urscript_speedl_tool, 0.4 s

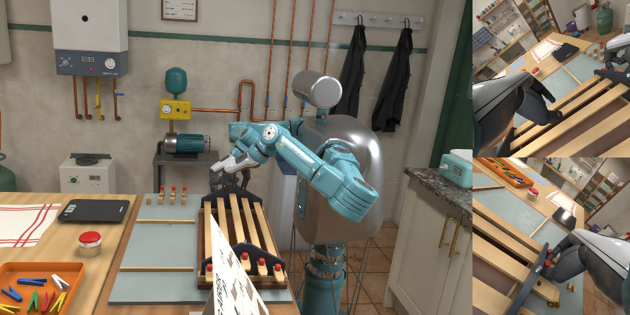R -26 556 1303, 1 98 -17, -100 0 -8, 10, tips 15 29 125, 15 64 125, 6 44 69. L 21 468 1113, -1 98 17, 100 0 8, 12, tips 15 -28 125, 15 -66 126, 7 -44 74. Base. Camera 1516, 2 31 95, 100 -6 0

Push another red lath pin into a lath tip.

speedl(in_tool([0.006, 0.000, -0.036, 0.00, 0.00, 0.00]), a=5) # right
rq_move(224) # right
set_thumb([0.000, 0.000, 0.000]) # right
set_index([0.000, 0.002, 0.000]) # right
set_middle([0.000, 0.001, 0.007]) # right
speedl(in_tool([0.000, 0.000, 0.000, 0.00, 0.00, 0.00]), a=5) # left
rq_move(221) # left
set_thumb([0.000, 0.000, 0.000]) # left
set_index([0.000, 0.000, 0.000]) # left
set_middle([0.000, 0.000, 0.000]) # left
set_base([0.000, 0.000, 0.000])
